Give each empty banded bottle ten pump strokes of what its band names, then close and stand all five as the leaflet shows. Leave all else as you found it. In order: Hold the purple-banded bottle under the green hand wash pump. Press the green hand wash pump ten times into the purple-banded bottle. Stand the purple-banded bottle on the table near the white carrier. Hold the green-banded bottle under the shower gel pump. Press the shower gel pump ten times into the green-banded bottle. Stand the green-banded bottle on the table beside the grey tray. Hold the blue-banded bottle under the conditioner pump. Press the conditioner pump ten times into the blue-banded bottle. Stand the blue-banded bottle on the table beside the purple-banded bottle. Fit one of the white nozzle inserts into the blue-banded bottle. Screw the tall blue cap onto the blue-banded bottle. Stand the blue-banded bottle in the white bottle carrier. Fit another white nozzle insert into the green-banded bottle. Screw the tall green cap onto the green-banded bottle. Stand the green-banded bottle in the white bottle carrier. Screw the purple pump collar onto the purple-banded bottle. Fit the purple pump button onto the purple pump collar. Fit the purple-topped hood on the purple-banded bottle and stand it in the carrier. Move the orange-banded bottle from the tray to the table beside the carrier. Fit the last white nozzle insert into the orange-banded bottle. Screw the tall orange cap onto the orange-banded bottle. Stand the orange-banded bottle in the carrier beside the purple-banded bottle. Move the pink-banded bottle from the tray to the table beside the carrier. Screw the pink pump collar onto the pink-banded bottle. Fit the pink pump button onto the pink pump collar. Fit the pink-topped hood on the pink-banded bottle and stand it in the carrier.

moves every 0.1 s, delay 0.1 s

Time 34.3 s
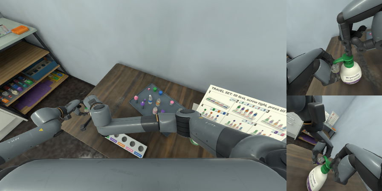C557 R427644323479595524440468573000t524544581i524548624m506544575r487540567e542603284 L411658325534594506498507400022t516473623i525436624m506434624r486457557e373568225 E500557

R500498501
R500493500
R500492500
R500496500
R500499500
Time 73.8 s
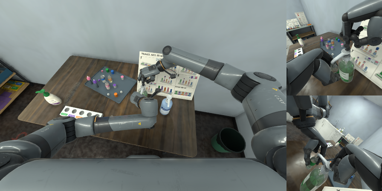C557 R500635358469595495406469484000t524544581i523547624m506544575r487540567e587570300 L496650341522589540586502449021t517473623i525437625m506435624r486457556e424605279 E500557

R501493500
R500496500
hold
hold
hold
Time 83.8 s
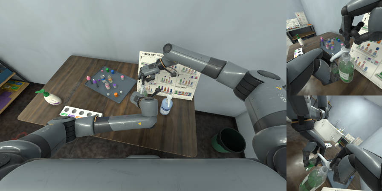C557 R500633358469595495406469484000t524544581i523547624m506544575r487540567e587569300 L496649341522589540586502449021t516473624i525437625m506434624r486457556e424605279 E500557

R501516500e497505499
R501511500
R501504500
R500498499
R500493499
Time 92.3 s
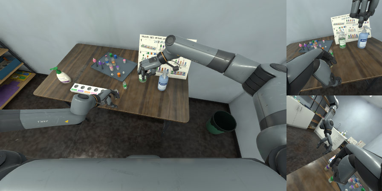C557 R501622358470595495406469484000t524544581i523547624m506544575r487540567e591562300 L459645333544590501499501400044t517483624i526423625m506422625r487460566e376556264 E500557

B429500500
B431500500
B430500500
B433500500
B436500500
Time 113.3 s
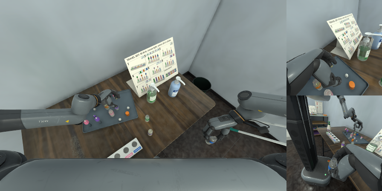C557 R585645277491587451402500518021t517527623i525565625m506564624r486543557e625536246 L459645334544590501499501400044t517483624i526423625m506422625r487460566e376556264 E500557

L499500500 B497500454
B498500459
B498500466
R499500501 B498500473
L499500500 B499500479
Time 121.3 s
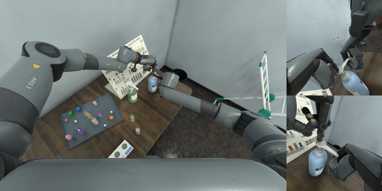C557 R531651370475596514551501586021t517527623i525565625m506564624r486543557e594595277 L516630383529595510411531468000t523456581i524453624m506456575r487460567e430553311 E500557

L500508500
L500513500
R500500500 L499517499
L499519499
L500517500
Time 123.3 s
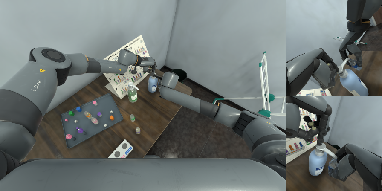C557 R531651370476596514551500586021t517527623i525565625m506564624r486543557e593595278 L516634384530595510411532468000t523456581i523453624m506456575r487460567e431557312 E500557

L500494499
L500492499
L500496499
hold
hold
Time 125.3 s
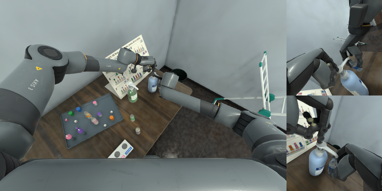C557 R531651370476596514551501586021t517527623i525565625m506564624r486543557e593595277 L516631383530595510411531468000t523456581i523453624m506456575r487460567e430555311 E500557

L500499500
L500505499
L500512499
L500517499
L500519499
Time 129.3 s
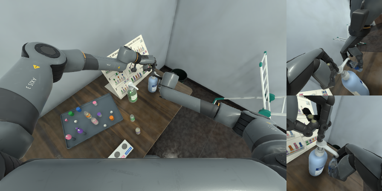C557 R531651370476596514551501586021t516527623i525565625m506564624r486543557e593595277 L515630383529595510410531468000t523456581i523453624m506456575r487460567e429554311 E500557

hold
L500501500
L500507500
L500513499
L500516499
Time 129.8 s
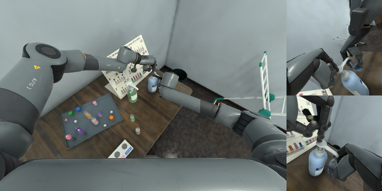C557 R531651370476596514551501586021t517526624i525565625m506563624r486543557e593595277 L516631383529595510410531468000t523456581i523453624m506456575r487460567e430554311 E500557

L500519499
L500517499
L500512499
L500505499
L500498499
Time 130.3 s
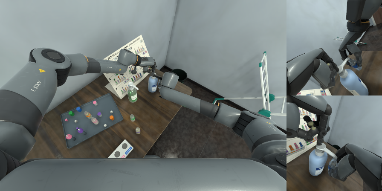C557 R531651370476596514551500586021t517526624i525565625m506563624r486543557e593595278 L516634384530595511411532468000t523456581i523453624m506456575r487460567e431558311 E500557

L500494499
L500493499
Rt502520494 L500496500
L500499500
L500506500
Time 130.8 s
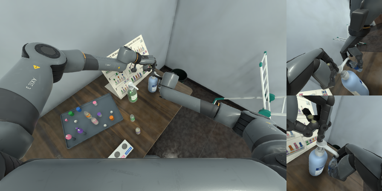C557 R531651370476596514551501586021t517526624i525565625m506563624r486543557e593595277 L515630383529595510410531468000t523456581i523453624m506456575r487460567e429554311 E500557

L500512500
L500516499
L500519499
L500517499
L500512499
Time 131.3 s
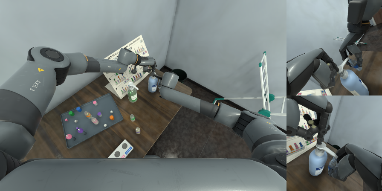C556 R531651370476596514551500586021t517526623i525565625m506563624r486543557e594595278 L516633384530595511411532468000t523456581i523453624m506456575r487460567e431557312 E500557

L500505499
L500498500
L500494500
L500493499
L500496500
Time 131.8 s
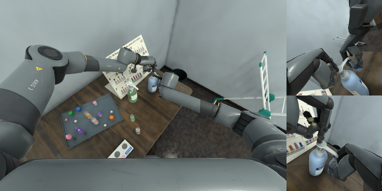C557 R531651370476596514551501586021t517526623i525565625m506563624r486543557e593595278 L516631383530595510411531468000t523456581i523453624m506456575r487460567e430555311 E500557

L500499501
L500505500
L500512499
L499517499
L500519499
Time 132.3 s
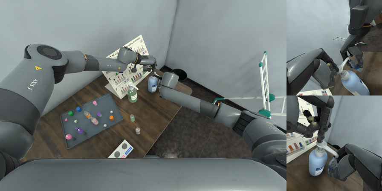C557 R531651370476596514551500586021t517526623i525565625m506563624r486543557e593595278 L516631383530595511411531468000t523456581i523453624m506456575r487460567e430555312 E500557

L500517499
L500512499
L500505499
L500498499
L500494499
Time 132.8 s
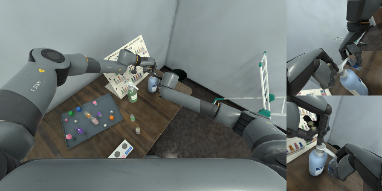C557 R531651370476596514551500586021t517526623i525565625m506563624r486543557e593595278 L516633383530595511411532468000t523456581i523453624m506456575r487460567e430557311 E500557

Rt502522493i499488497m500491496 L500493499
L500496499
L500499500
L500505500
L500512500
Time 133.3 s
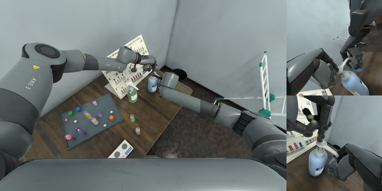C557 R531651370476596514551501586021t517527623i525565625m506564624r486543557e593595277 L515630383529595510410531468000t523456581i523453624m506456575r487460567e429554311 E500557

L500516499
L500519499
L500517499
L500512499
L500504499
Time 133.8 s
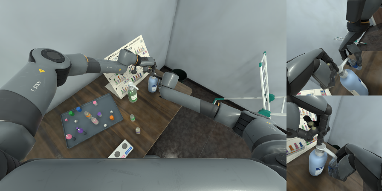C557 R531651370476596514551500586021t517527623i525566625m506564624r486543557e593595278 L516634384530595511411532468000t523456581i523453624m506456575r487460567e431558311 E500557

L500498500
L500494500
L500493499
L500496500
hold
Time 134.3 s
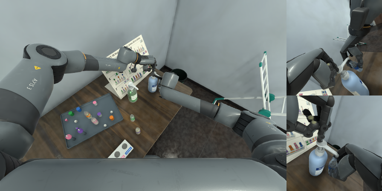C557 R531651370476596514551501586021t517527623i525566625m506564624r486543557e593595277 L516631383529595510410531468000t523456581i523453624m506456575r487460567e429554311 E500557

hold
L500499499
hold
hold
hold
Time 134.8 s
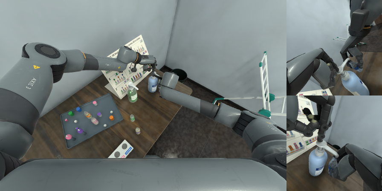C557 R531651370476596514551501586021t517527623i525566625m506564624r486543557e593595277 L516630383529595510410531468000t523456581i523453624m506456575r487460567e429554311 E500557

hold
L499495500
R501500499 L499490500
R505502495 L500484499
R510505491 L500480500
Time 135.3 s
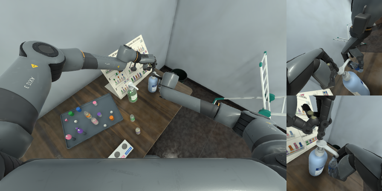C557 R531651370476596514551501586021t517527623i525566625m506564624r486543557e594595277 L515628383529595510410531468000t523456581i523453624m506456575r487460567e429552311 E500557

R513507487501500501500 L500482500
R512508484 L501488499
R502507480501500501500e510501486 L500494500
R490507474502500502500e506504486
R480509464502500503500 L499500500
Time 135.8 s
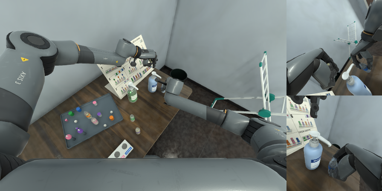C557 R535654362474596515551500586021t517527623i525566625m506564624r486543557e599595270 L515620383529595510410531468000t523456581i523453624m506456575r487460567e427546311 E500557

R474510454502500503500
R471510449503500503500e497516474
R470511447503500504500e496515475
R470512448503500504500e494515474
R470512449503500504500e491515474
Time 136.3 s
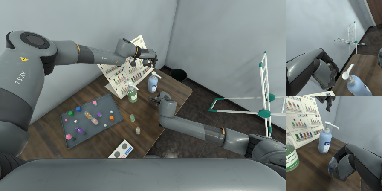C557 R521659338469593520551498586021t517527623i525566625m506564624r486543557e598603257 L516620383529595510410531468000t523456581i523453624m506456575r487460567e427546311 E500557

R472510452502500504500e491513476
R474509456502499504500e491512479
R482509468e492508485
R490509481501500501500e494505491
R495511491
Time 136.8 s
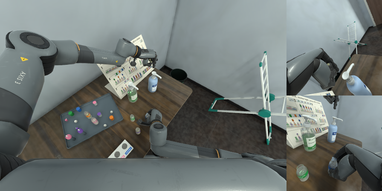C557 R507664314463590524550497586021t517527623i525566625m506564624r486543557e593609246 L516620383529595510410531468000t523456581i523453624m506456575r487460567e427546312 E500557

R498513498500500501500
R500512500
R501509500
R501505499
hold
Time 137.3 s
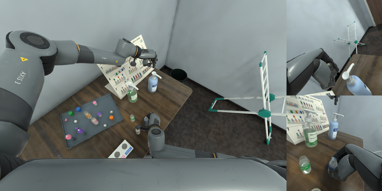C557 R505670311462589525551497586021t517527623i525566625m506564624r486543557e592611244 L516620383529595510410531468000t523456581i523453624m506456575r487460567e427546311 E500557

R500501500
hold
hold
hold
hold
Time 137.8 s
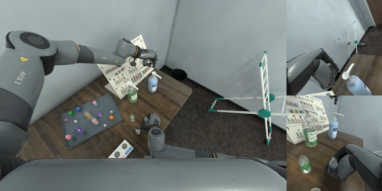C557 R505671311462589525551497586021t517527623i525566625m506564624r486543557e592611244 L516620383529595510410531468000t523456581i523453624m506456575r487460567e427546311 E500557

Lt500499502i500497501m500500501
Lt499502517i501487504m500499511
Lt497519537i503466505m500490531
Lt495543539i505450500m500462545
Lt495552522i504462497m500441535
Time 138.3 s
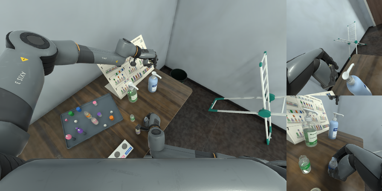C557 R505671311462589525551497586021t517527623i525566625m506564624r486543557e592611244 L516620383529595510410531468000t522459600i525437628m506456590r487460567e427546311 E500557

Lt497534506m500449516
Lt499518498i501489497
Lm500490499
Lt500505499
hold
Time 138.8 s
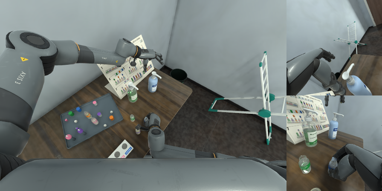C557 R505671311462589525551497586021t517527623i525566625m506564624r486543557e592611244 L516620383529595510410531468096t517510623i529395624m506394625r487460567e427546311 E500557

hold
Rt502520494i499488496 L500492500t500495502i500504501m500505500
Rt501510497i500496498m500498498r500498503 L499484500500499501500t500489502i499509501m500510500
Rt500497500i501506500m500508500r500499505 L496483497t500486501i499512501m500512500
Rt500490500i501511500m500513500r500498507 L490486492500499501500t500488500i499512500m500512500
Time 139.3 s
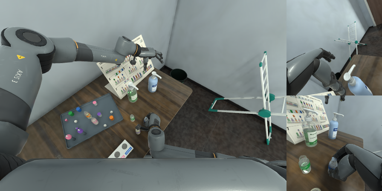C557 R505671311462589525551497586022t517527623i525566625m506564624r486543557e592611244 L515617383528595511410530468092t517507624i529399625m506398625r487460567e427543311 E500557

Rt500488501i501511500m500513501r500499506 L477492484499498502500t500490500i499511500m500512500
Rt500491500m500507500r500499505 L464498475499498503500t500488500i499511500m500512500
Rt500497500i500502500m500502500 L454501467499498503500t500486500i499511500m500512500
L450502463499498503500t500488500i499511500m500512500
Ri500499500m500499500 L450505463499497503500t500490500i499512500m500512500
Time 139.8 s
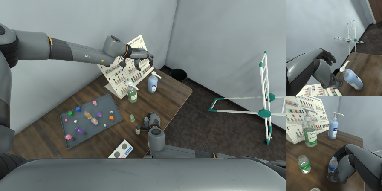C557 R505671311462589525551498586046t517516623i526578625m506578624r487540566e591611243 L500613372524596511410526464053t517488624i527418625m506417625r487460567e410535304 E500557

L451511464499497503500t500491500i499512500m500512500
L455522467499498503500t500491500i499506500m500505500
L459531470498498503500t500497500i500505500m500505500
L461539472498498504500t500497500m500503500
L463544473499498504500t500496499i500504499m500503499r500500499
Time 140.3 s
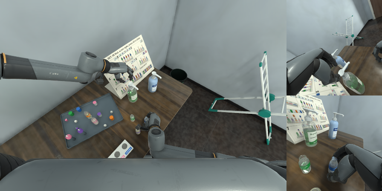C557 R505671311462589525551498586045t517516623i526577625m506577624r487540566e592611244 L474622354518598511411521459026t517474624i525432625m506432625r487460567e390535288 E500557

L464547473499497503500t500498500i500501500m500501500r500500499
L464546474499497503500r500499500
L464547473499497504500i500499500r500500501
L466544475499497504500
L472539479499498503500
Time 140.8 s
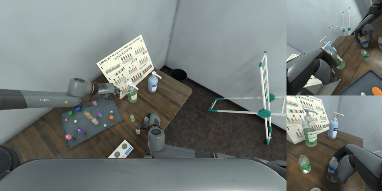C557 R505671311462589525551498586045t517516623i526577625m506577624r487540566e592611244 L453647339511599511412514454021t517472624i525435625m506434625r487459567e380549274 E500557

L480531485499498502500
L490525492
L497519497500499501500
L500510500
hold
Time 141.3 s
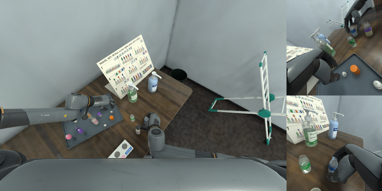C557 R505671311462589525551498586045t517516623i526577625m506577624r487540566e592611244 L444664332507599509413511451021t517472624i525434624m506434625r487460567e378560267 E500557

hold
hold
hold
hold
hold
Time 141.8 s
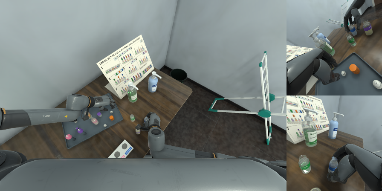C557 R505671311462589525551498586045t517516623i526577625m506577624r487540566e592611244 L444665332507599510413511451021t517472624i525434624m506434625r487460567e378560267 E500557

hold
hold
hold
L501505497
L502511494
